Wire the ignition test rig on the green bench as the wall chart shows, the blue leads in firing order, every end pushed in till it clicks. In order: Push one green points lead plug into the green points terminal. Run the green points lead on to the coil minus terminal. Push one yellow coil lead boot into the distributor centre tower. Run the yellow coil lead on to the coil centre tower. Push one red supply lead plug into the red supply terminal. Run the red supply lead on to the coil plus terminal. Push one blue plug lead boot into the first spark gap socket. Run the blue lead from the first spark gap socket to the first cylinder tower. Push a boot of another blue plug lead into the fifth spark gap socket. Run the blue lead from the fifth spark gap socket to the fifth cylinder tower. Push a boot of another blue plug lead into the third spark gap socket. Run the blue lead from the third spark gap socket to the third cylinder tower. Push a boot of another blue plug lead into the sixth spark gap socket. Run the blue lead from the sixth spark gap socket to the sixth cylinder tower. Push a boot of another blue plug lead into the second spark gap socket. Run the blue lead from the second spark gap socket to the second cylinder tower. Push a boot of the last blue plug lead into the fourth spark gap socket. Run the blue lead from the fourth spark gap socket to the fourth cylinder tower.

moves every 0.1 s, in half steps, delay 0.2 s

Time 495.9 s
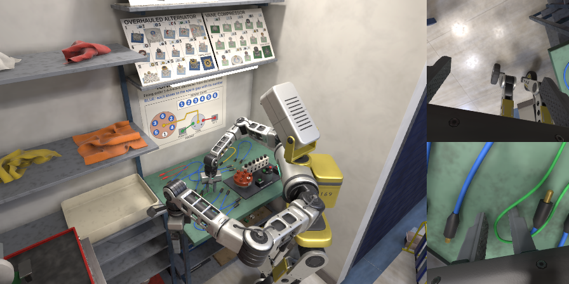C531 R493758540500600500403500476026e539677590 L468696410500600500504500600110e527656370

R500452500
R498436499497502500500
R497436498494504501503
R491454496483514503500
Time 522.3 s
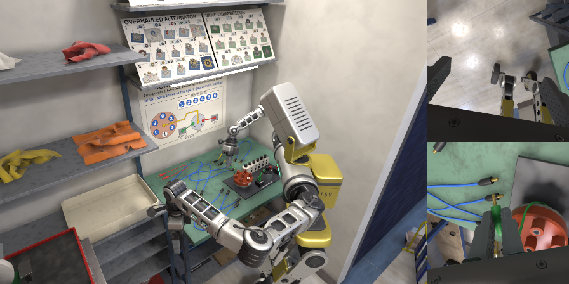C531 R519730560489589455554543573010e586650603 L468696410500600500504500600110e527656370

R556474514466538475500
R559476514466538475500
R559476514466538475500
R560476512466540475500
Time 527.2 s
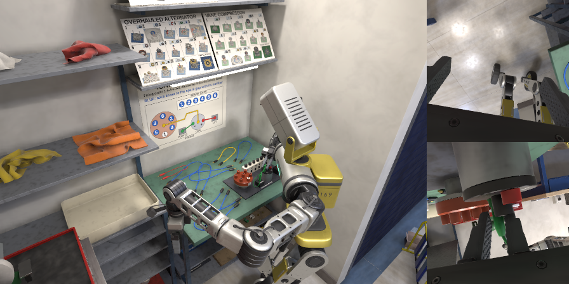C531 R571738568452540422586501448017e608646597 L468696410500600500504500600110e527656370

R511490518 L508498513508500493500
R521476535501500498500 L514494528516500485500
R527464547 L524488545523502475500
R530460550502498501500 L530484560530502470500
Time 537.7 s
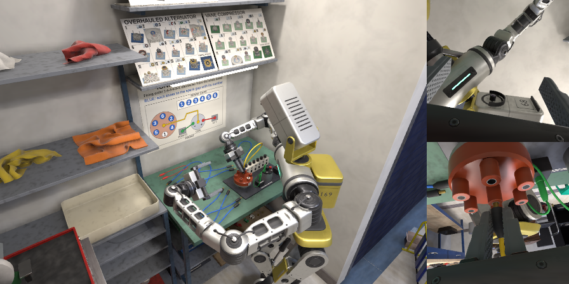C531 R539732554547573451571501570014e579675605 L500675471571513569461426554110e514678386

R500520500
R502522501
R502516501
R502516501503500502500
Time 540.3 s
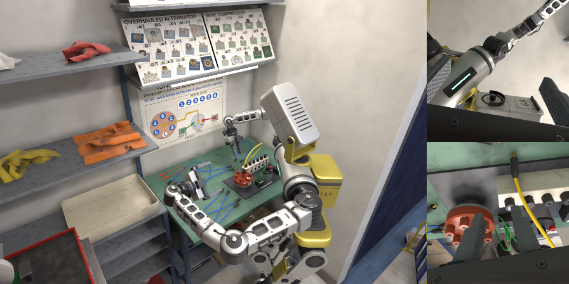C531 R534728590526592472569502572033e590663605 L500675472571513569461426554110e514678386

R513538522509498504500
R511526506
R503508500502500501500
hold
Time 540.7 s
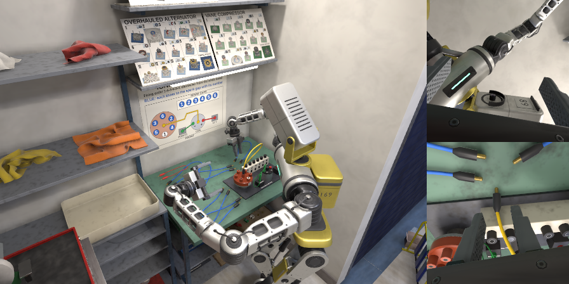C531 R536735600520596482568500573033e593660604 L500675472571513569461426554110e514678386

hold
R507522490505514504496
R515546483508530506500
R521554481508536509500
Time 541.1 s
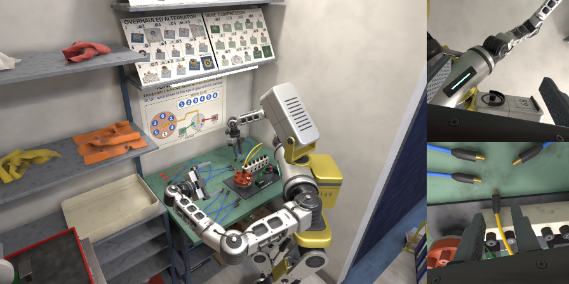C531 R536736600519596482569500573033e594660604 L500675472571513569461426554110e514678386

R519552481508534509500
R515550483506522505500
R509546484502508501500
R507538488
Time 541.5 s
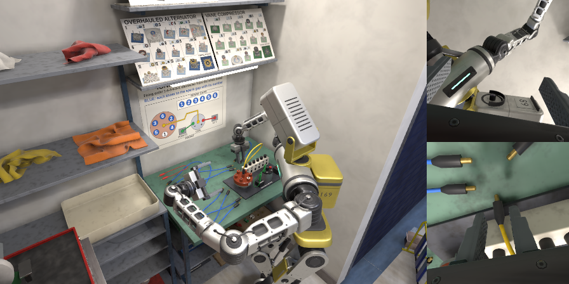C531 R541747596510598484584500554029e597656603 L500675471571513569461426554110e514678386

R504526491
R504516495
R501510498
hold
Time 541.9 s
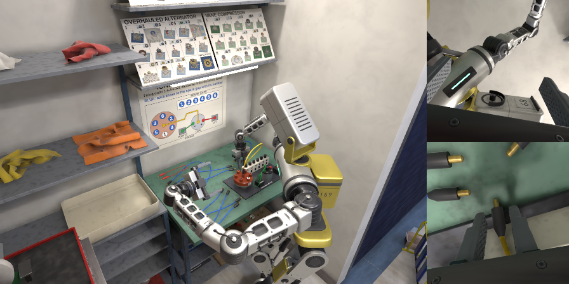C531 R542755593510598484585500552029e595658604 L500675472571513569461426554110e514678386

hold
hold
R500500500500500500471
hold
hold
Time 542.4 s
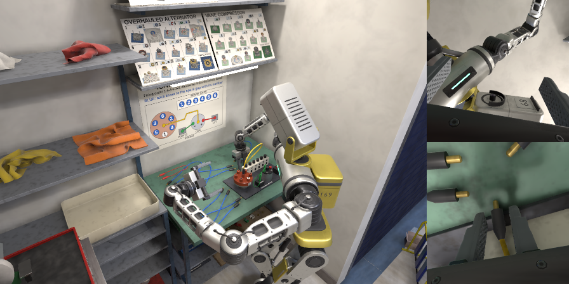C531 R542755593510598484585500553029e594658604 L500675472571513569461426554110e514678386

hold
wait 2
R499474502
R499448504
R508428506494502498500
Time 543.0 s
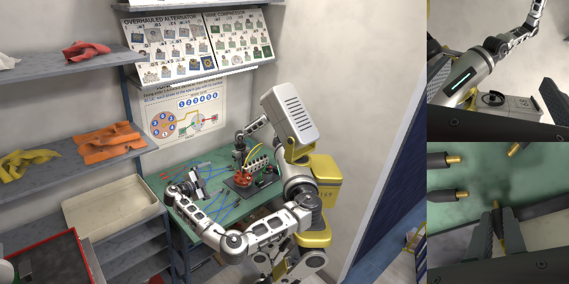C531 R542755593510598484585500553014e594658604 L500675472571513569461426554110e514678386

R521422505485506497500e541472485
R546424504474512495500
R571430498464518491500
R585436486458524489500
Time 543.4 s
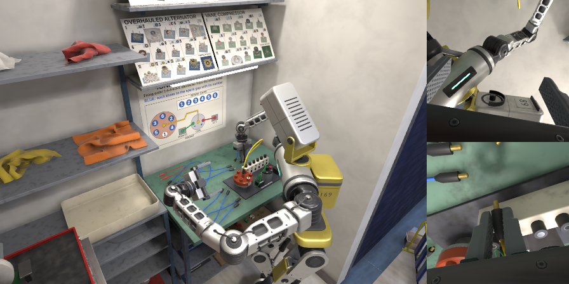C531 R545739594510597477587502550014e601653602 L500675471571513569461426554110e514678386

R587440473458528489500
R587444457464534488500e565466456
R580448442471538486500
R568462431478540486500
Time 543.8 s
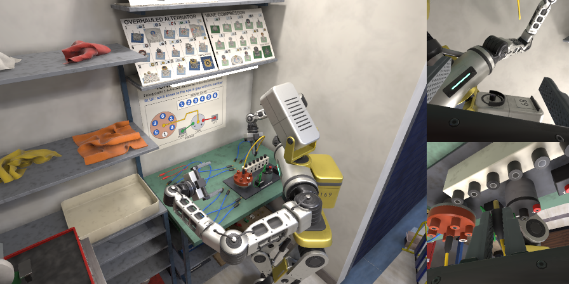C531 R563726590509585449595508531014e613644595 L500675472571513569461426554110e514678386

R552482426485538487500
R532518444493528490500
R514548468496516495500
R504556488
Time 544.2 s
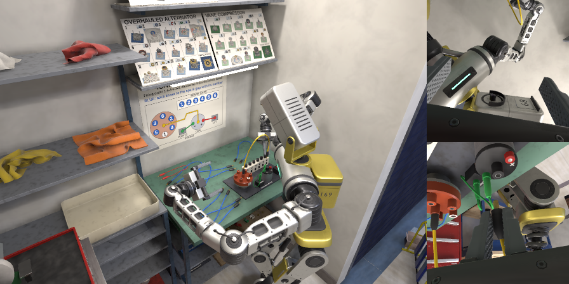C531 R576720576500577436600502502014e626636583 L500675471571513569461426554110e514678386

R501546498e489522522
R502526501501500498500e496516512
hold
hold
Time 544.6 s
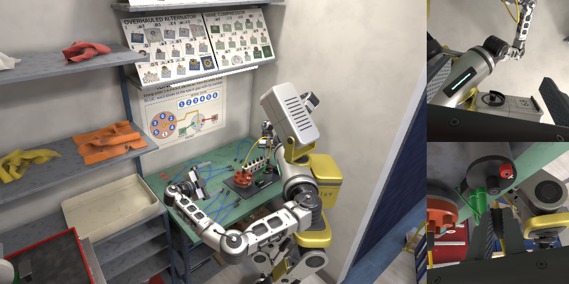C531 R577730573498576435600500498014e625638585 L500675472571513569461426554110e514678386

hold
R500502500
R500506500
R500510500
R500512500
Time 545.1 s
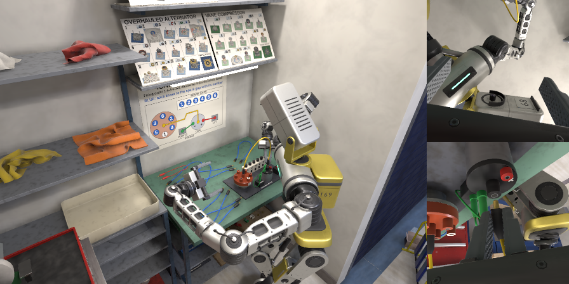C531 R577731573499576435600500498014e625639586 L500675471571513569461426554110e514678386

R498512499
R500512500
R500508500
hold
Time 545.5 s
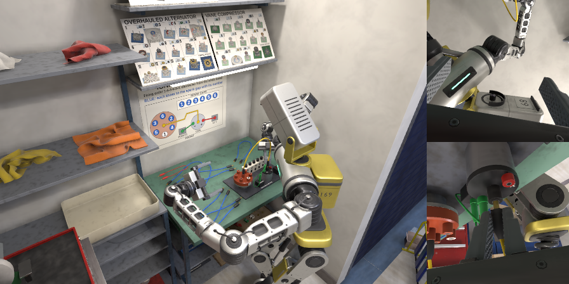C531 R577733573499576435600500498014e624640587 L500675472571513569461426554110e514678386

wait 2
R500506500
R500510500
R500512500
R500512500503500500500
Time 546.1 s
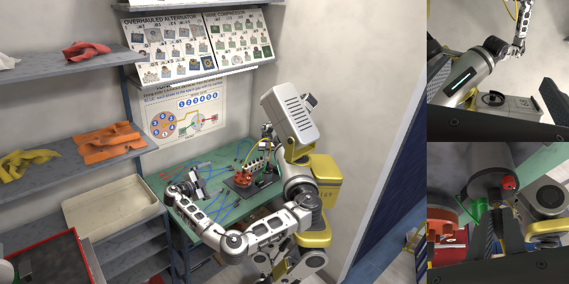C531 R577734573499576435600500498014e623641587 L500675471571513569461426554110e514678386

R500516500
R500520500
R500522500504500501500
R500518500
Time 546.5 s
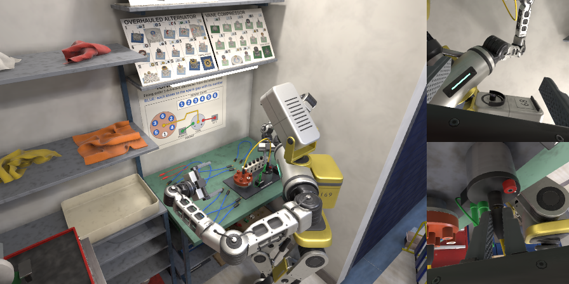C531 R577735573499576435600500498014e623641588 L500675471571513569461426554110e514678386

hold
hold
R500510500
R500504500506500499513
R500502500
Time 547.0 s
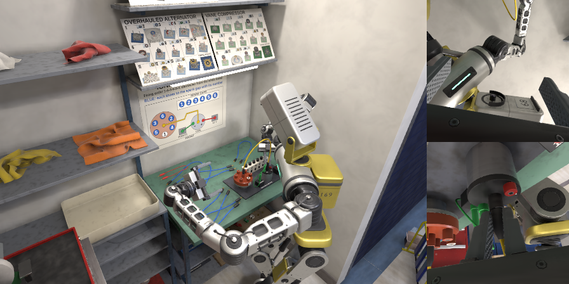C531 R577736573499576435600500498014e622642589 L500675471571513569461426554110e514678386

hold
hold
hold
R500500500
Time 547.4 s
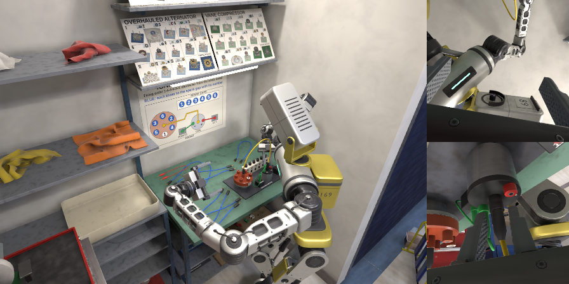C531 R577736573499577436600500498027e622641588 L500675471571513569461426554110e514678386

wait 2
R500480513
R500458527
R500444537e516488482
R497440540
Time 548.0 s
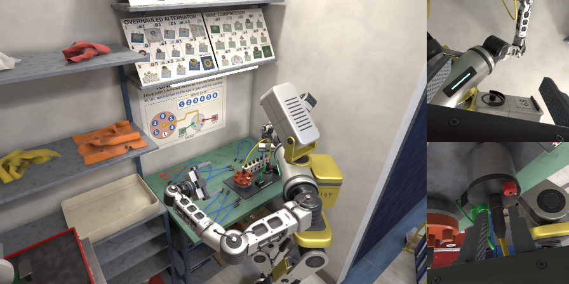C531 R577735574499577437600500498027e623640587 L500675472571513569461426554110e514678386

R483440547502494507500
R462448551508488513503
R430466550515480521500
R402484545518472526500
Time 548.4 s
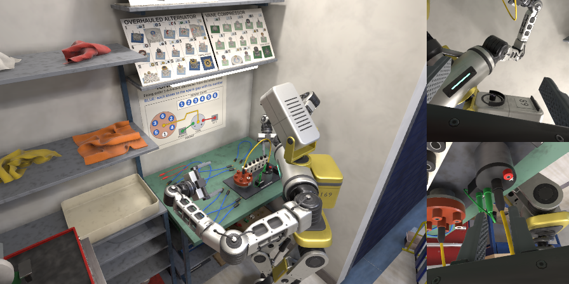C531 R576722583498578438600501499027e625637584 L500675471571513569461426554110e514678386

R389498540520470530500e460538545
R385506534523470532500e458542543
R385510527523470532500e452542542
R385512522523470532500e447540538
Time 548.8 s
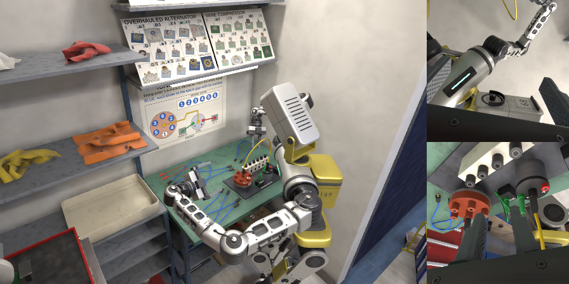C531 R557717593495585447597518519030e619642591 L500675472571513569461426554110e514678386

R383514518525470533500e445542534
R382516515525470533500e445548531
R381516509525470533500
R384516506524470535500
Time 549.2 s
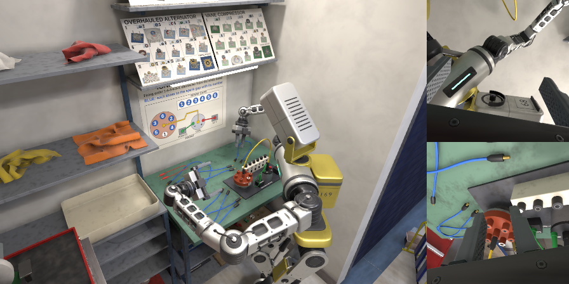C531 R535719598486590459585532541030e608651599 L500675472571513569461426554110e514678386

R384518502524470535500
R385518497525470533500
R386518493527468535500
R388516490525468536500
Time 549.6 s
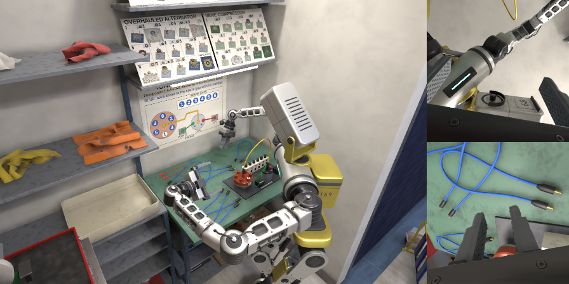C531 R510722600471591470564542565030e595661605 L500675472571513569461426554110e514678386

R389516485525468536500
R391516482527470535500
R393518476525470536500
R395518470527468537500
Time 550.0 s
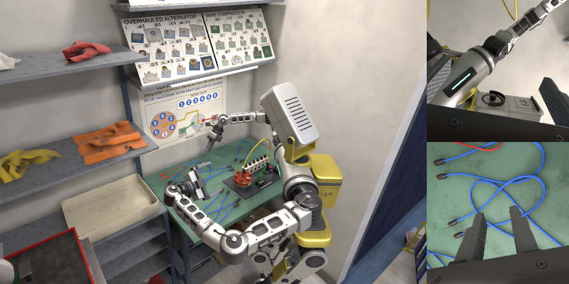C531 R483726598453586478532540586030e581672606 L500675472571513569461426554110e514678386

R399518465527468537500
R401518459525470536500
R404524454525470536500
R410528451525472533500e441540469
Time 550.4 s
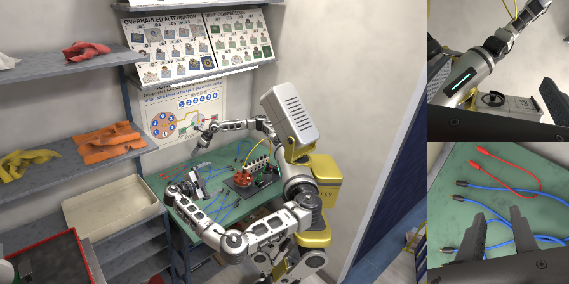C531 R461729591437575480502526596030e568682603 L500675472571513569461426554110e514678386

R421534452521476528500
R433536456517480525500
R449540468511488516500
R463536480507494508500
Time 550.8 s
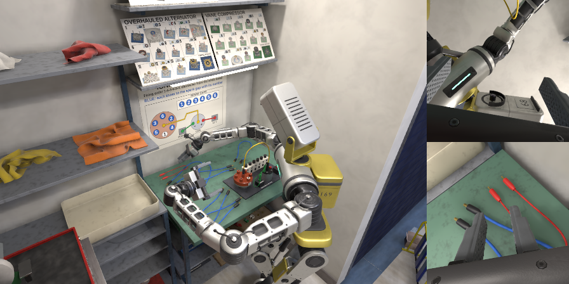C531 R442735581425562478478507597030e554691596 L500675472571513569461426554110e514678386

R481522489
R495510496
hold
hold
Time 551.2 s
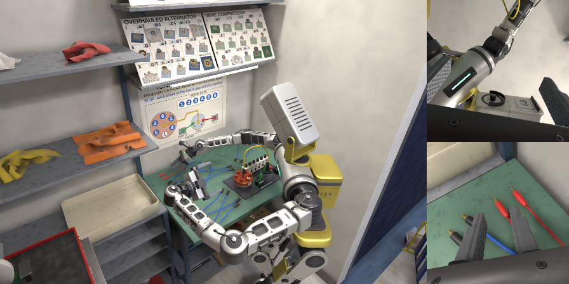C531 R433741576422558476471500596030e547697590 L500675471571513569461426554110e514678386

hold
hold
R481518499499498502500
R463536500499496502500
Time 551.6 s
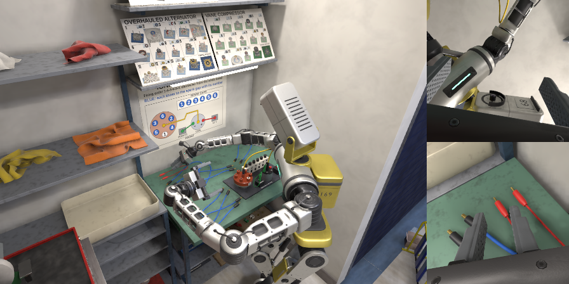C531 R433742576422558476471500596030e547697590 L500675471571513569461426554110e514678386

R457546498500496500500
R458542496502498501500
R466542489
R474538485
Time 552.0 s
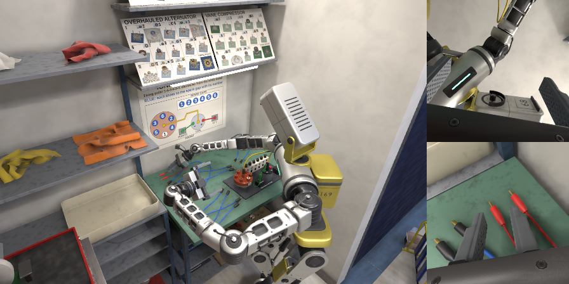C531 R426749576422557474469500595030e540702582 L500675472571513569461426554110e514678386

R481530486500500500500
R486524489
R490514493
R495508496
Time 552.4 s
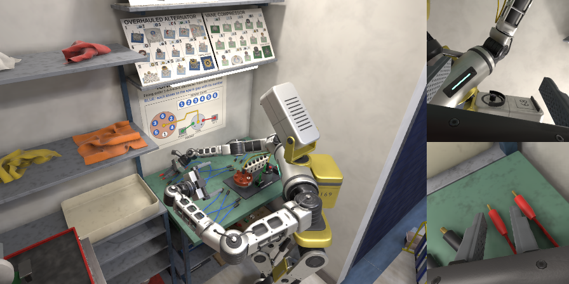C531 R421757573422557474468500595030e531704571 L500675472571513569461426554110e514678386

R498504499
hold
hold
R500500500500500500470
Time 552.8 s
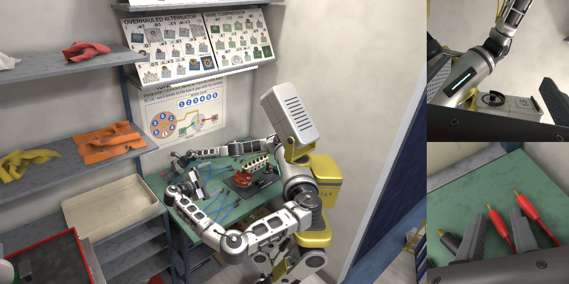C531 R420758572422557474469500595030e528704566 L500675472571513569461426554110e514678386

hold
hold
hold
hold
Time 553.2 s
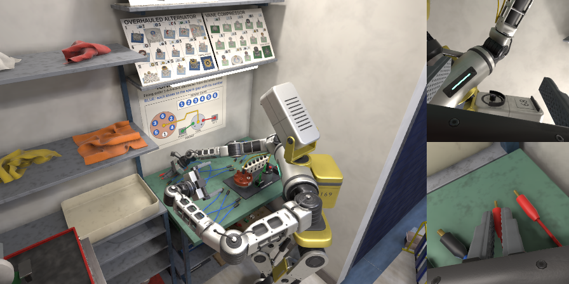C531 R420758572422557474469500595010e528704566 L500675472571513569461426554110e514678386

hold
R500484500
R502464501498498499500
R509442504498496496500
R518424506498496493500
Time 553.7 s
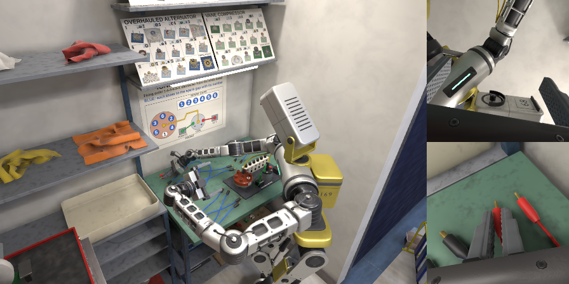C531 R420757572422557474469500595010e529704568 L500675471571513569461426554110e514678386

R531410508497496490500
R543402509497496488500
R550400512495498486500
R554398515495498486500
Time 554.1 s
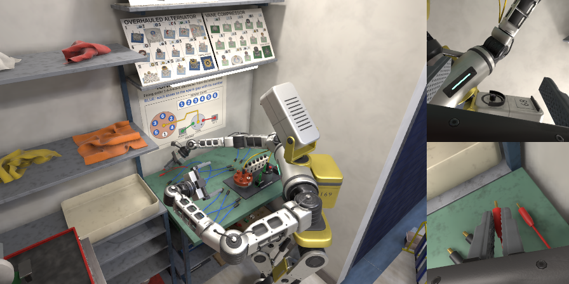C531 R425739574426561471466504594010e535698580 L500675472571513569461426554110e514678386

R554396518496500485500
R555396520498502486500
R555396520499504484500
R556398522499506484500
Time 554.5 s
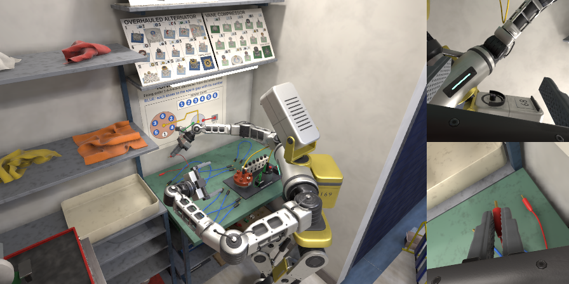C531 R436717577433567469467509594010e545686592 L500675472571513569461426554110e514678386

R560400527499508484500
R566406532501510486500
R572414534501510486500
R577426534500510487500
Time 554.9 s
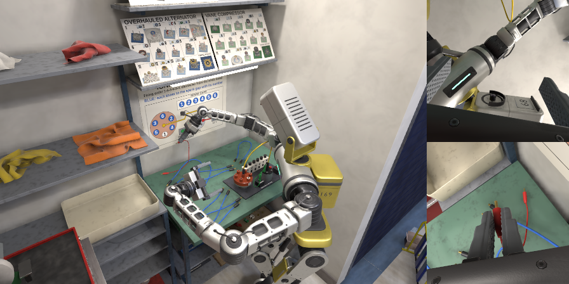C531 R447699582438573472472513595010e551677598 L500675471571513569461426554110e514678386

R572440534500510490500
R565454530502508491500
R555464526502506491500
R549472524500506493500
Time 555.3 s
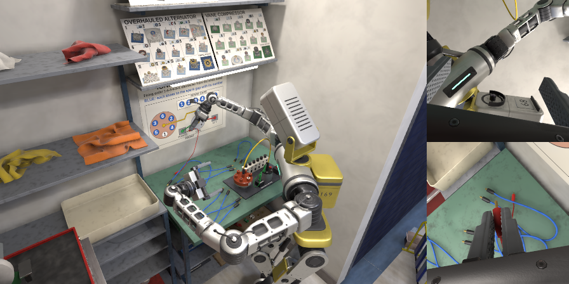C531 R465682590443579479482514597010e560671602 L500675472571513569461426554110e514678386

R542476521501506496500
R535482516501504496500
R520490510
hold
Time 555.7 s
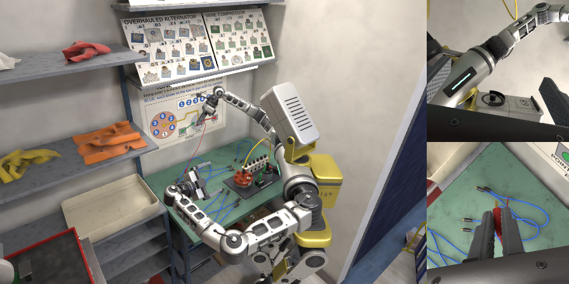C531 R474677594445582481487514598010e566669603 L500675472571513569461426554110e514678386

hold
hold
hold
hold
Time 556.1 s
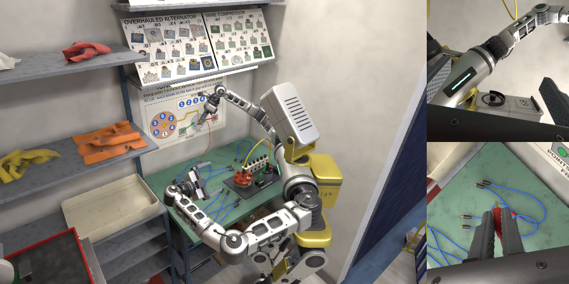C531 R477675595446582482488514598010e567668604 L500675472571513569461426554110e514678386

hold
hold
hold
hold
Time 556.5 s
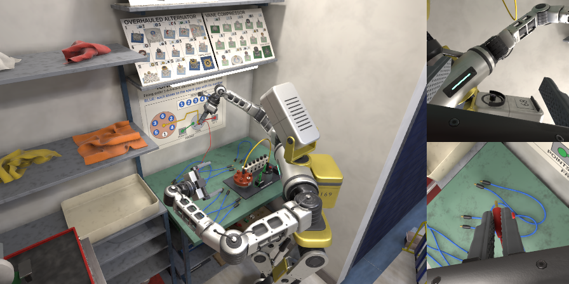C531 R477675595446582482488514598010e567668604 L500675472571513569461426554110e514678386

hold
hold
hold
hold
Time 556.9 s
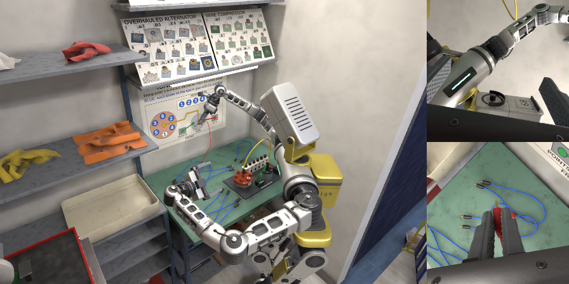C531 R477675595446582482488514598010e567668604 L500675472571513569461426554110e514678386

hold
R503500502
R519500514500500497500
R542502531496500495500
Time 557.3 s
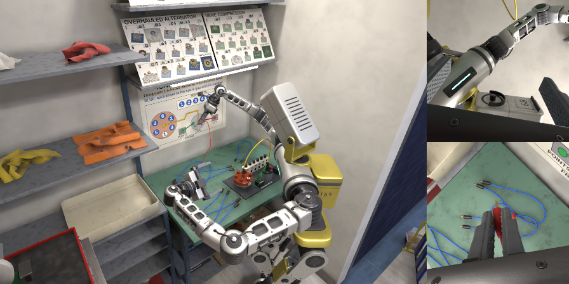C531 R477675595446582482488514598010e567668604 L500675472571513569461426554110e514678386

R566502549493500492500
R582504561493500490500
R594506567492502487500
R602508571492502487500
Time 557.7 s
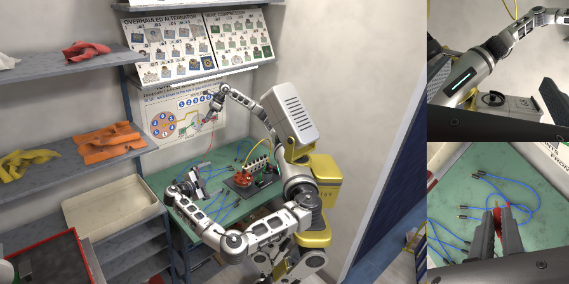C531 R485676601449584480488516598010e574668605 L500675471571513569461426554110e514678386

R605508573491502486500
R605508573492502484500
R604512572493504482500
R602514568493506482500
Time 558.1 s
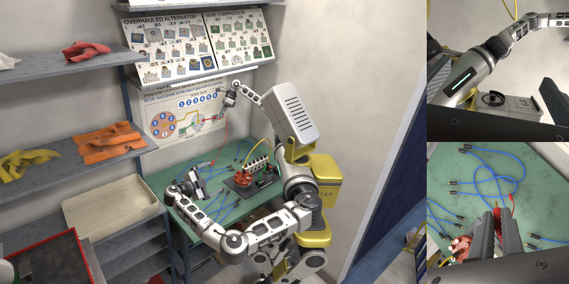C531 R509678618458587474492525597010e587667606 L500675472571513569461426554110e514678386

R586514556493506485500e517504500
R568512543497504488500
R560512537497504488500e510496497
R567514540495506486500e519478494
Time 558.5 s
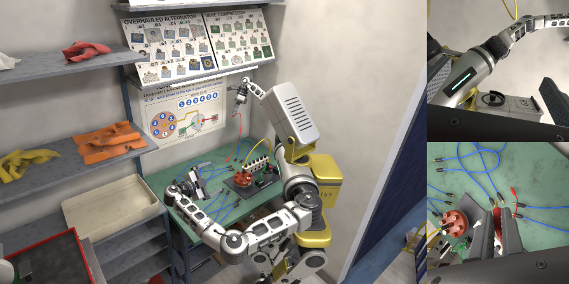C531 R529680632466590471498530595010e594667605 L500675472571513569461426554110e514678386

R578518545495508486500e528464493
R589522548496508482500e524456491
R599528548494512478500e517458490
R604538537493514475500e521464488
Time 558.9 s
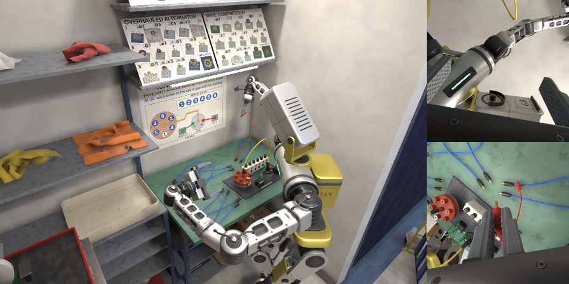C531 R545684641474591469506533594010e598663604 L500675472571513569461426554110e514678386

R605548520496516472500e535466486
R596554499497518470500e545460479
R577560473497520470500e551450471
R562564449497520470500e555456466
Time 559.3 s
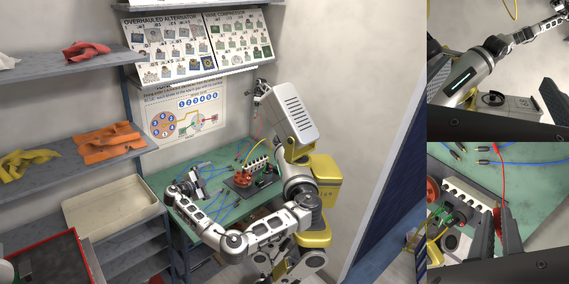C531 R567693647488594467523535591010e603655602 L500675472571513569461426554110e514678386

R550564430496520472500
R542562419497520473500
R538556411499520472500
R536550405499522472500
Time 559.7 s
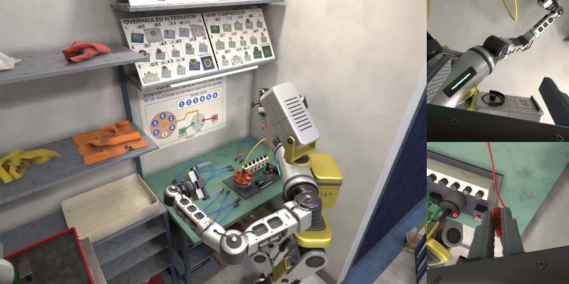C531 R580707635503594465543530585010e615646595 L500675472571513569461426554110e514678386

R535544402499522472500
R534540401500522470500
R531536398500524470500
R529536400499524472500e503476482
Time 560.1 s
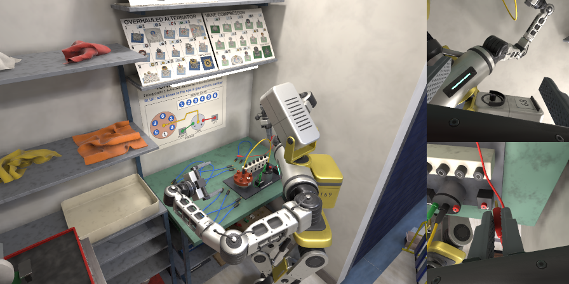C531 R587718614517591463562519576010e622639587 L500675472571513569461426554110e514678386

R528542409499520474500e498486493
R523550422499516477500e488496506
R516554442500512483500
R510552463501508488500
